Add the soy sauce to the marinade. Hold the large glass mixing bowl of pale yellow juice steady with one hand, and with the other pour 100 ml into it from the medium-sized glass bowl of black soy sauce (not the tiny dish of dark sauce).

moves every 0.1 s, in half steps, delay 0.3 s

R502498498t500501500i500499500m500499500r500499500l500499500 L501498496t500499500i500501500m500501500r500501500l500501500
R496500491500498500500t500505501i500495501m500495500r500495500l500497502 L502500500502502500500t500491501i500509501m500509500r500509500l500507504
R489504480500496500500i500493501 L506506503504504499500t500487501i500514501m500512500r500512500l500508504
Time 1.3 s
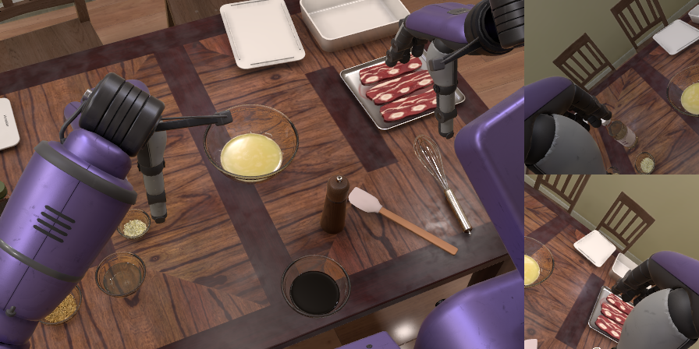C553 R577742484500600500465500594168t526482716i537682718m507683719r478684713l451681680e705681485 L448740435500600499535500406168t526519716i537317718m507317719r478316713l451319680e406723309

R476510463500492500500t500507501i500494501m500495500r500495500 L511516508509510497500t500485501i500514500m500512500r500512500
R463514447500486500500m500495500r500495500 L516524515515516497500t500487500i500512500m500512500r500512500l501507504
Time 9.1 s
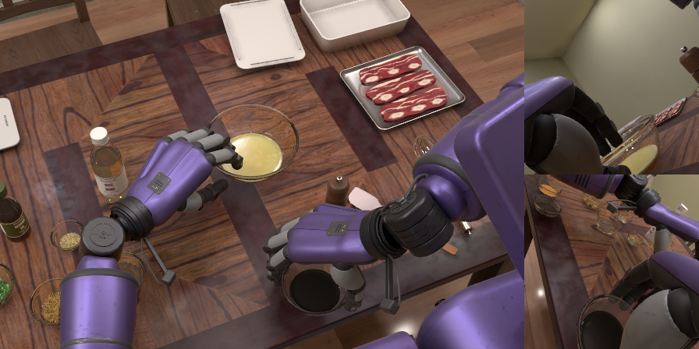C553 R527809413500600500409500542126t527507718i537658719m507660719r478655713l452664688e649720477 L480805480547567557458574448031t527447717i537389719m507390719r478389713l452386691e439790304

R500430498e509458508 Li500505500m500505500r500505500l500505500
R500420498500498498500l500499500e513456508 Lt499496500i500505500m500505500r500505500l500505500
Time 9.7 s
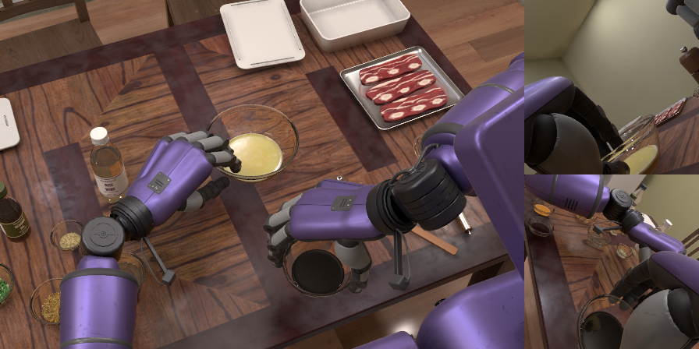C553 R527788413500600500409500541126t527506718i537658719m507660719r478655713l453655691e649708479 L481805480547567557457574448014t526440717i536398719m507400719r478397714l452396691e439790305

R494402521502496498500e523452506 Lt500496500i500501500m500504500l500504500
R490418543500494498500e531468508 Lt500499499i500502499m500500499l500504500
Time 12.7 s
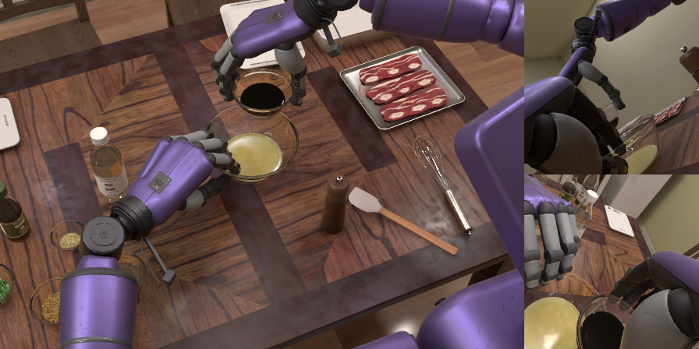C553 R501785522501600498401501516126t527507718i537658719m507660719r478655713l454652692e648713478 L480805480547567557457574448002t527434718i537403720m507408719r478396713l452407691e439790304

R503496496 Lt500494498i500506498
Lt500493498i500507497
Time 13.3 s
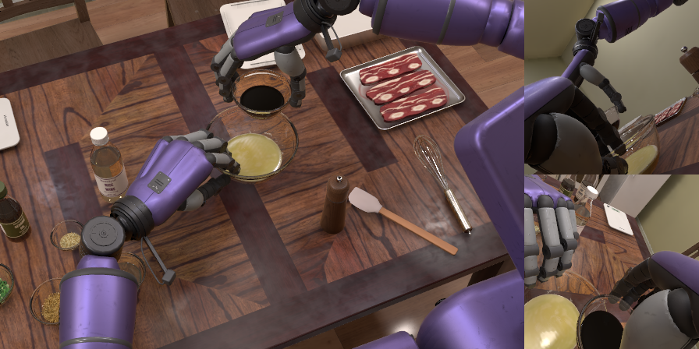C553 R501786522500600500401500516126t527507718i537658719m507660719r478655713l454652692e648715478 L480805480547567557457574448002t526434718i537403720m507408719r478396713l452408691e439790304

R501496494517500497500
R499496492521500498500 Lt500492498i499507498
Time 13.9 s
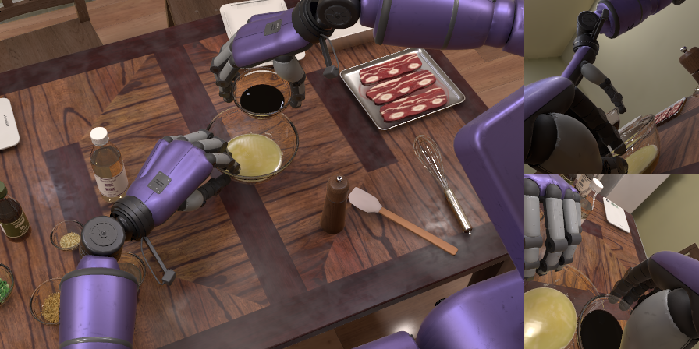C553 R501787522502599514401500517126t527507718i537658719m507660719r478655713l454652692e650712479 L481805480547567557457574448002t526434717i537404720m507408719r478396713l452408691e439790305

R500498488525498494500
R500498488523498494500t499517500i499489501 Li500508497m500503499
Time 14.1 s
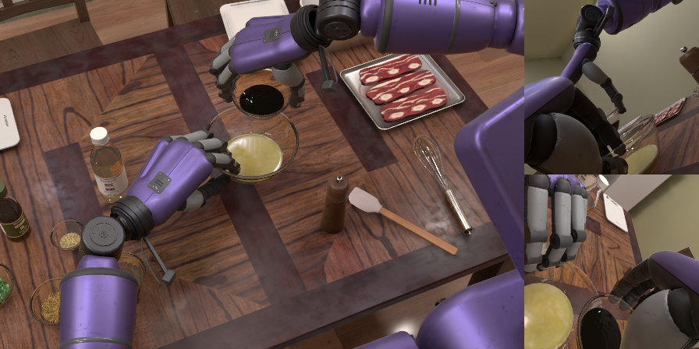C553 R500787522503597524401499517126t527507718i537658719m507660719r478655713l454652692e651710479 L480805480547567557457574448002t526434717i536404720m507408719r478396713l452408691e439790305

R501500486519498493500 Lt500494498i500506498m500502499r500501500
R500500488519498493500
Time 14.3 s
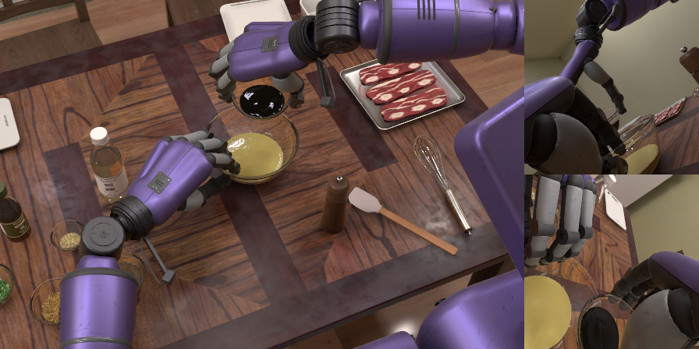C553 R500787522505594534401499517126t527507718i537658719m507660719r478655713l454652692e651707479 L480805480547567557457574448002t526434718i536403720m507408719r478396713l452408691e439790305

R500498488517498495500 Lt500493498i499507498
R501498486517498495500 Lt500492498
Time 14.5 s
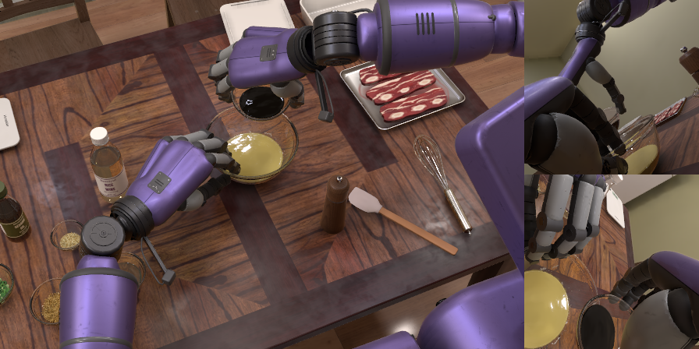C553 R500787522506591542401499517126t527507718i537658719m507660719r478655713l454652692e651706479 L481805480547567557457574448002t526434718i537403720m507408719r479396713l452408691e439790305

R502498490515500495500 Lt500491497i500508497r500502499
R500500490513500496500 Li500508497m501503499
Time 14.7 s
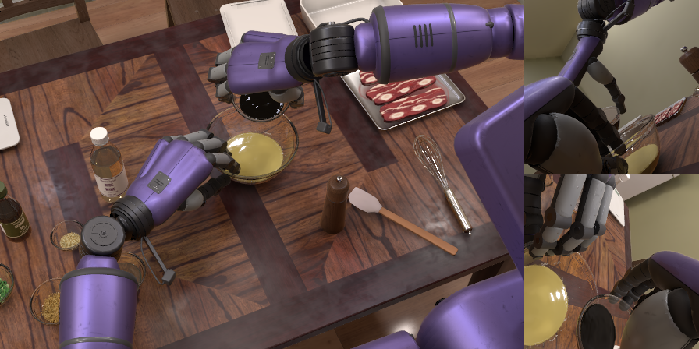C553 R500787521508587549401499517126t527506718i537658719m507660719r478655713l454652692e649705479 L480805480547567557457574448002t526434717i537403720m507408719r478396713l452408691e439790305

R500498490513500496500e479504490
R500498488515498497500e477504492 Lr500501500
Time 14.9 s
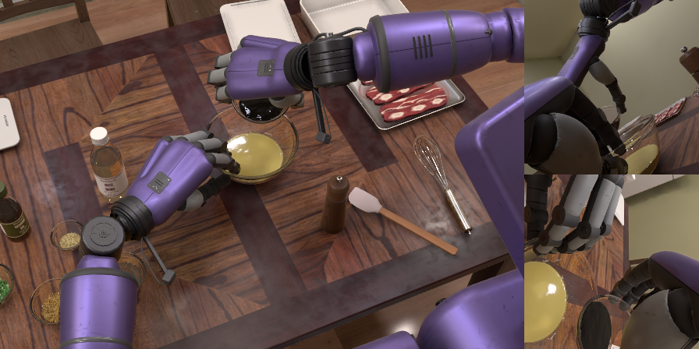C553 R500787521509584554401499516126t527507718i537658719m507660719r478655713l454652692e648705478 L481805480547567557457574448002t526434718i536403720m507408719r478396713l452408691e439790305

R500494488515498497500e477508492 Lt500494498i499506498m500502499
R500496488513500494500e475512489 Lt500493498
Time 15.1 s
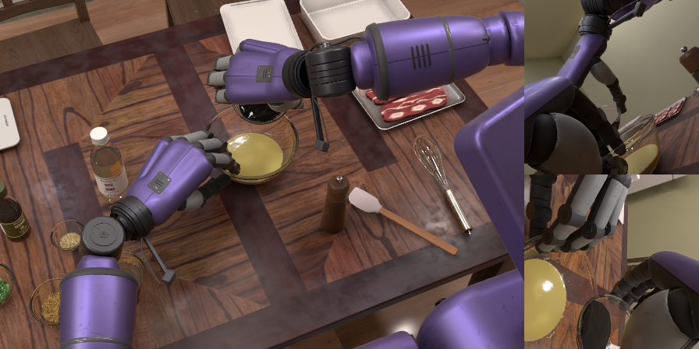C553 R500787520509581558401499517126t527507718i537658719m507660719r478655713l454652692e647705478 L480805480547567557457574448002t526434717i537404720m507408719r478396713l452408691e439790305

R499490492513500496500e475508489 Lt500492498i500507498
R500492490513500496500t498517501e478506488 Lt500493498i500506498
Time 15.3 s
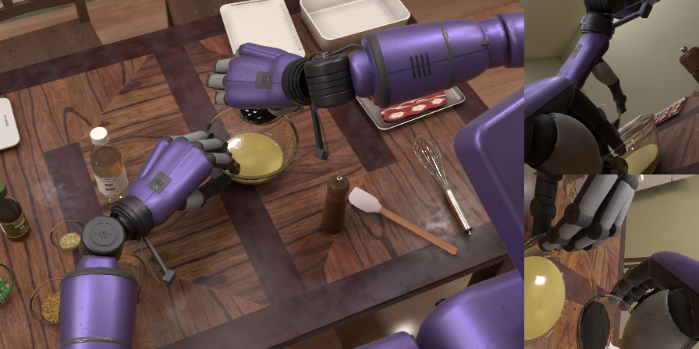C553 R500787520510577563401499516126t527507718i537658719m507660719r478655713l454652692e646704477 L480805480547567557457574448002t526434717i537404720m507408719r478396713l452408691e439790305

R499492492513500496500e478506488
R501492492513500496500e479508490 Lt500494499
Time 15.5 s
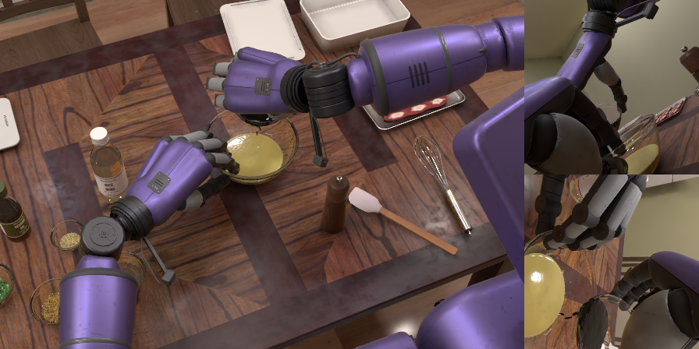C553 R500787519511574566401500516126t527507718i537658719m507660719r478655713l454651692e645704477 L480805480547567557457574448002t526434717i536404720m507408719r478396713l452408691e439790304

R502498488511498496500e481512493 Li500505498
R500494490511500498500e479510490 Lt500493498i500506498
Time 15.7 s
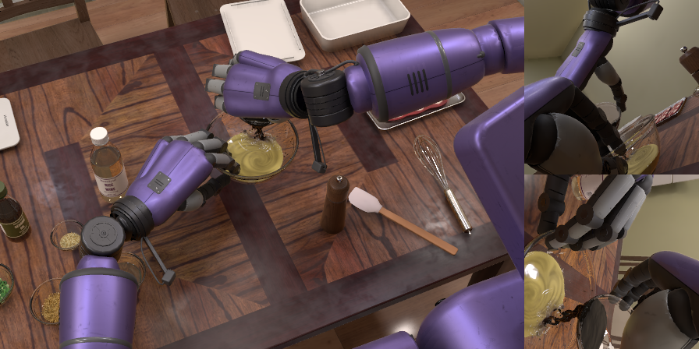C553 R500786519511570570401500516126t527506718i537658719m507660719r478655713l454651692e643704476 L480805480547567557457574448002t526435717i537404720m507408719r478396713l452408691e439790305

R499490492511500498500e479520490 Lt500492498i499507498r500502499
R500492490511500498500e487530494 Lt500493498
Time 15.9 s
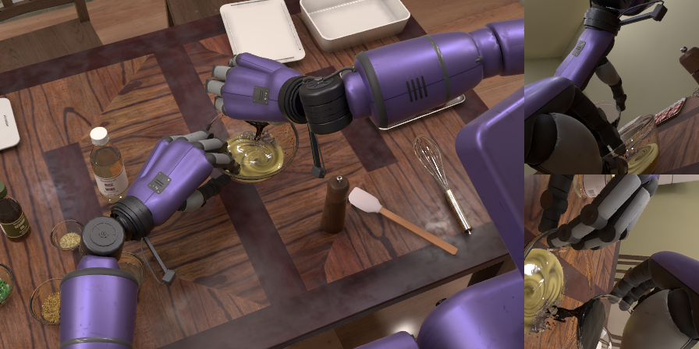C553 R500786518512567573401500516126t527506718i537658719m507660719r478655713l454651692e642703476 L481805480547567557457574448002t526434718i537404720m507408719r478396713l452408691e439790305

R502498490511500498500e485538493 Lt500494498i499506498
R499496492513500498500e483538491 Lt500494498r500501500
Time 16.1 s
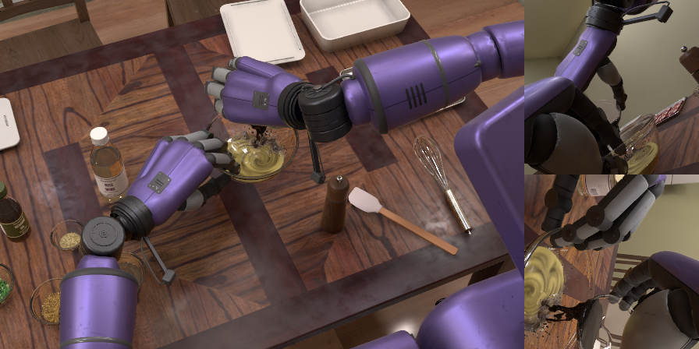C553 R500785518512564576401500516126t527506718i537658719m507660719r478655713l454651692e641703475 L481805480547567557457574448002t526434718i537403720m507408719r478396713l452408691e439790304

R499492492511500496500e487534492 Lt500493498i500507498
R500494490511500496500e489536492 Lt500491498
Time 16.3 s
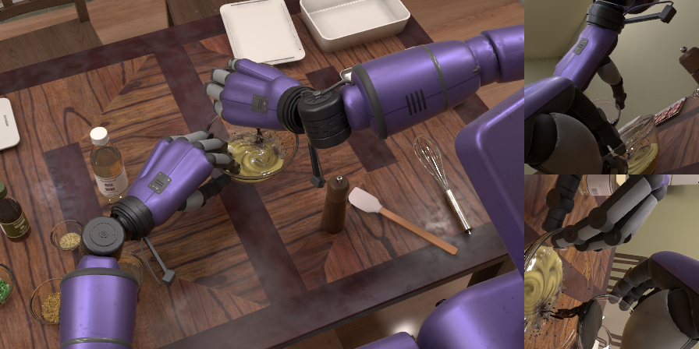C553 R500785517513561578401500516126t527506718i537658719m507660719r478655713l454651692e640705475 L481805480547567557457574448002t526434718i536403720m507408719r478396713l452408691e439790305

R501498492511500498500e489536492 Lt500494498i500506498
R499496494511500498500e488536490 Lt500493498i500507498r500502499
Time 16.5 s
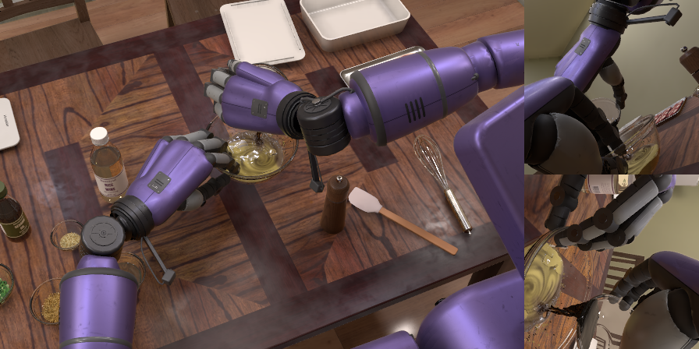C553 R500784517513558581401499516126t527506718i537658719m507660719r478655713l454651692e640708474 L480805480547567557457574448002t526434717i536404720m507408719r478396713l452408691e439790305

R499494494509500497500 Li499508497
R499498492506500499500e491536492 Li499507498
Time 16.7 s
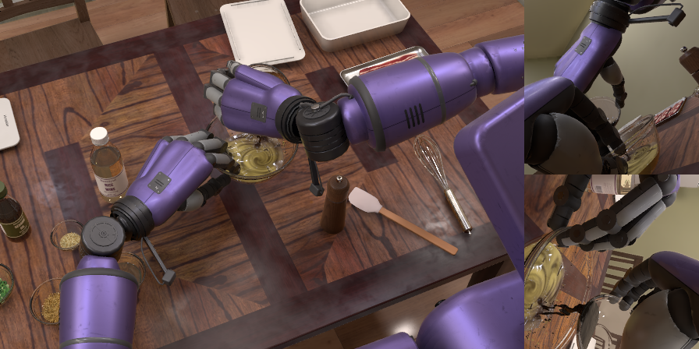C553 R500784516514555582401500516126t527506718i537658719m507660719r478655713l454651692e639711474 L480805480547567557457574448002t526434718i537403720m507408719r478396713l452408691e439790305

R501496494508500499500e495542493 Lt500494499i500506498r500501500
R503496494e495538493 Lt500493498i500506498
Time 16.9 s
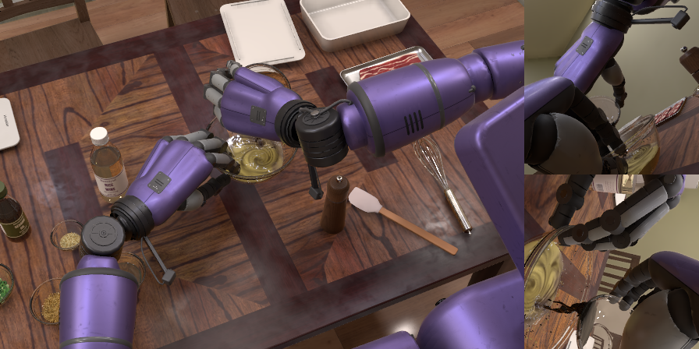C553 R500784516514552584401500516126t527506718i537658719m507660719r478655713l454651692e639714473 L481805480547567557457574448002t526434717i537403720m507408719r478396713l452408691e439790305

R501494494506500499500e495530493 Lt500492498i500507498
R501496494506500499500e492534490 Lt501491497i499508497m500503498r500502499
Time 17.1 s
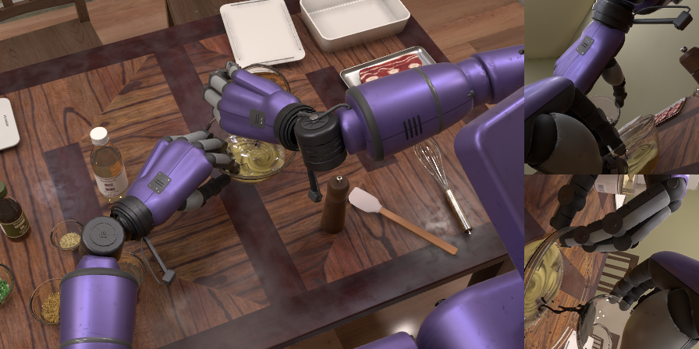C553 R499784516514551585401500516126t527506718i537658719m507660719r478655713l454651692e638716473 L480805480547567557457574448002t526434717i536403720m507408719r478396713l452408691e439790305

hold
hold
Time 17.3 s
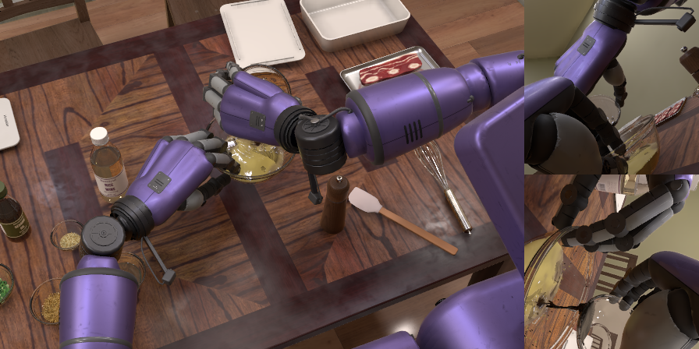C553 R499783516514549586401500516126t527506718i537658719m507660719r478655713l454651692e638719473 L480805480547567557457574448002t526434718i537403720m507408719r478396713l452408691e439790305

Lt500493498i500507498m500502499
Lt500492498
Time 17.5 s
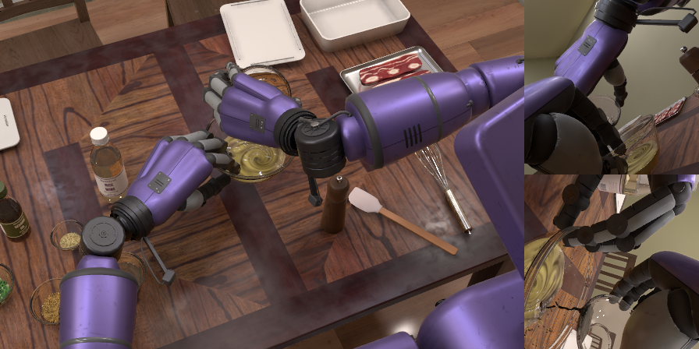C553 R500784515514547587401500516126t527506718i537658719m507660719r478655713l454651692e638722472 L480805480547567557457574448002t526434717i537404720m507408719r478396713l452408691e439790305

R502496500494500501500e502518498 Lt500493498
R503498505487500502500e508528499 Lt500492498m500503499
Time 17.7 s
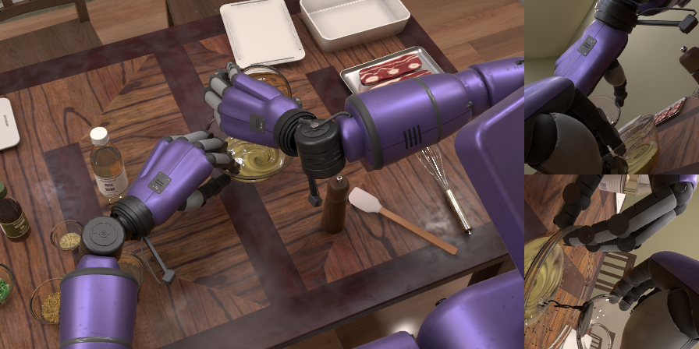C553 R500783515515547587401500517126t527506718i537658719m507660719r478655713l454651692e638722472 L481805480547567557457574448002t526434717i536404720m507408718r478396713l452408691e439790305

R504500511479500502500 Lt500491498i499508497
R504500513473500505500
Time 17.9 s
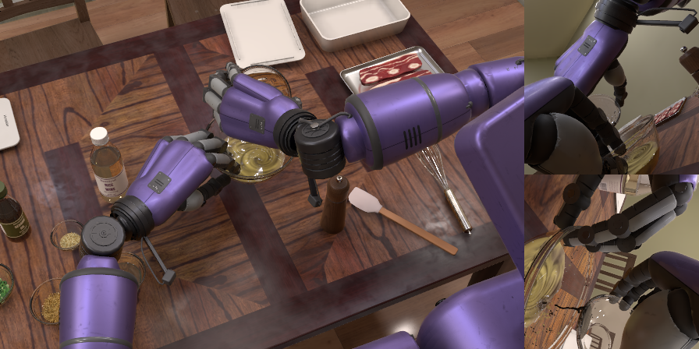C553 R499783515514548587401500516126t527506718i537658719m507660719r478655713l454651692e638722472 L481805480547567557457574448002t526434717i537403720m507408719r478397713l452408691e439790305

R503498517468500508500 Lt500492498
R505500517466500508500 Lt501491497
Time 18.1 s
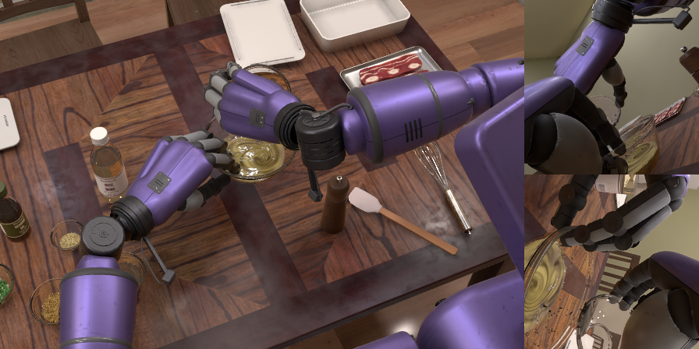C553 R500784516515553583401501517126t527506718i537658719m507660719r478655713l454651692e640724472 L480805480547567557457574448002t526434717i537403720m507408719r478397713l452408691e439790305

R505500517466500510500 Lt500493498i500507498r500501500
R503496515464500510500e519504507 Lt500495498m501502499
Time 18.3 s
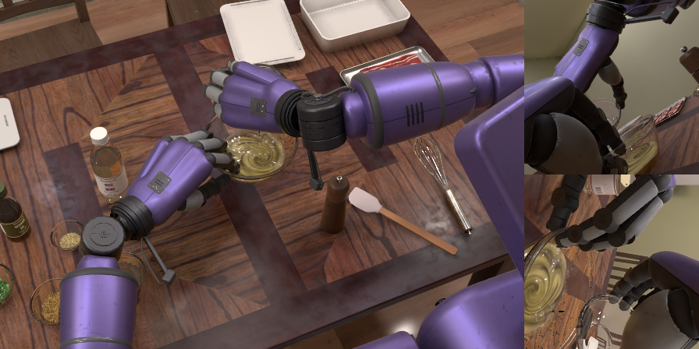C553 R500785517514563577401502517126t527506718i537658719m507660719r478655713l454651692e642725473 L480805480547567557457574448002t526434718i536403720m507408719r478396713l452408691e439790305

R505492515464500510500e515488509 Lt500494498
R505486515464500510500e511490506 Lt500493498
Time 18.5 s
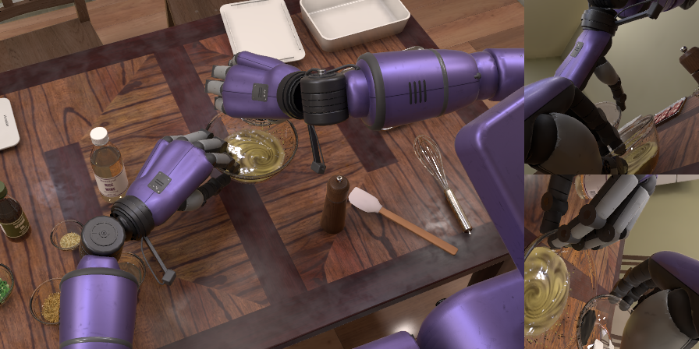C553 R500787519513573567401502516126t527506718i537658719m507660719r478655713l454651692e644725475 L481805480547567557457574448002t526434718i536403720m507408719r478396713l452408691e439790304

R503484515463502512500e506504501 Lt500492497i499508497
R504488513463502512500e498514498 Lt500493498i499507498
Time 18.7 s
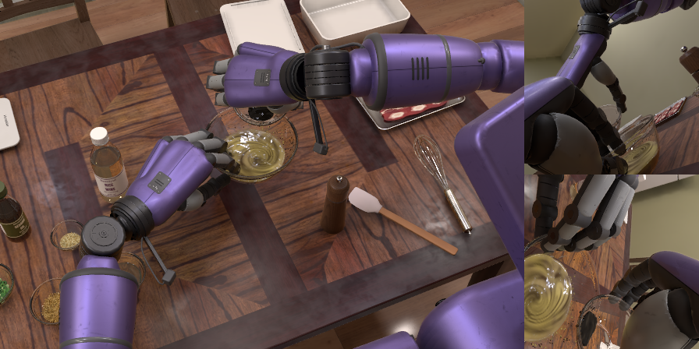C553 R500788520511582556401502516126t526506718i537658719m507660719r478655713l454651692e647724476 L480805480547567557457574448002t526434717i537403720m507408719r478396713l452408691e439790304

R504490513464502510500
R504492511466502508500 Lt500492498i500507498
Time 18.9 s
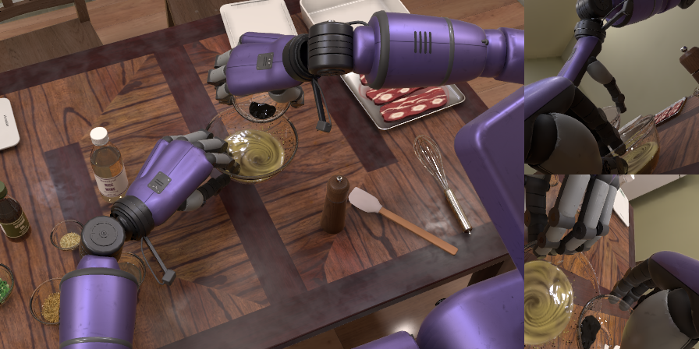C553 R500787521509590544401502515126t526506718i537658719m507660719r478655713l454651692e648722477 L480805480547567557457574448002t526434717i537403720m508408719r478396713l452408691e439790304

R503490507468504508500 Lt501491498i500508497m500503499r501502499
R503490505472504507500
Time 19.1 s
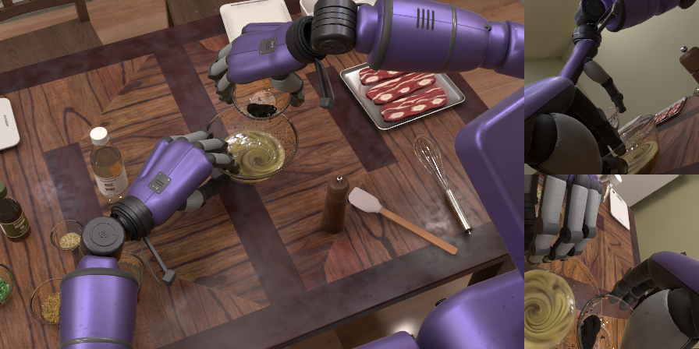C553 R501787522506595530401502515126t526506718i537658719m507660719r478655713l454651692e649722477 L480805480547567557457574448002t526434717i536404720m508408719r478396713l452408691e439790304

R504492503479502506500
R502494500487502506500 Lr500501500
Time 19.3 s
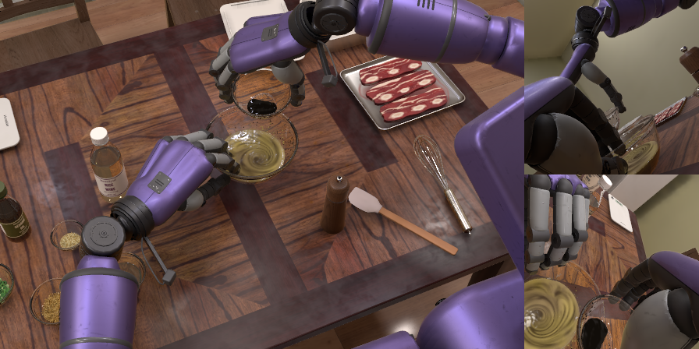C553 R501787522504599516401502515126t526506718i537658719m507660719r478655713l454651692e648723477 L480805480547567557457574448002t526434717i537404720m508408719r478396713l452408691e439790304

R500494498495504503500
hold
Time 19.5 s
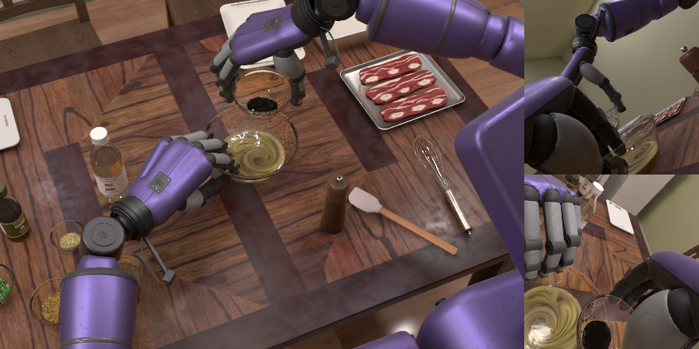C553 R501786522502600505401501515126t525506718i537658719m507660719r478655713l454651692e647724476 L480805480547567557457574448002t526434718i537404720m508409719r479397713l452408691e439790304

hold
R503494496502500500500
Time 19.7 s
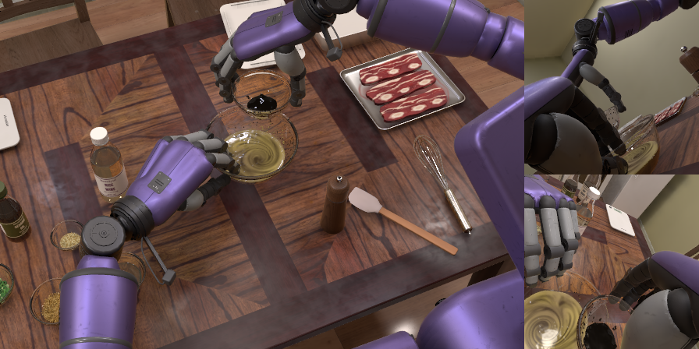C553 R501786522500600499401500515126t525506718i537658719m507660719r478655713l454651692e646725475 L480805480547567557457574448002t526434718i537404720m508408719r478396713l452408691e439790304

hold
hold
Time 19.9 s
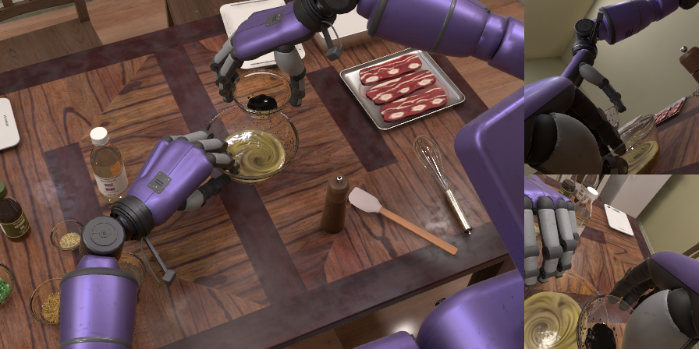C553 R500786522500600499401500516126t525506718i537658719m507660719r478655713l454651692e646725475 L480805480547567557457574448002t526434718i537404720m508408719r478396713l452408691e439790304

hold
hold
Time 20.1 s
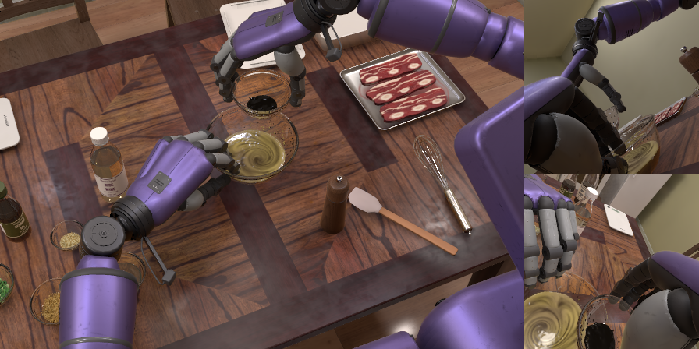C553 R501786522500600500401500516126t525506718i537658719m507660719r478655713l454651692e646725475 L480805480547567557457574448002t526434718i537404720m508408719r478396713l452408691e439790304

hold
hold
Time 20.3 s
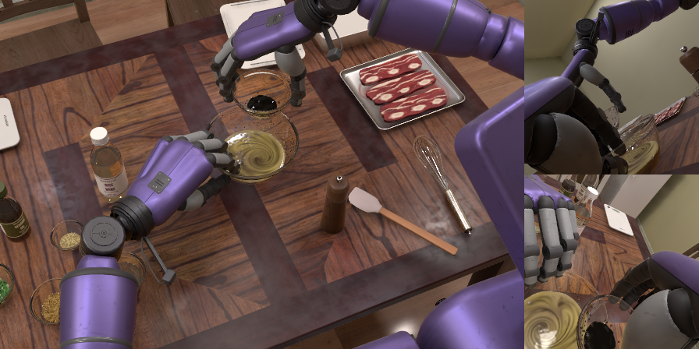C553 R501786522500600500401500516126t525506718i537658719m507660719r478655713l454651692e646725475 L481805480547567557457574448002t526434718i537404720m508408719r478396713l452408691e439790304

hold
Rt501517500
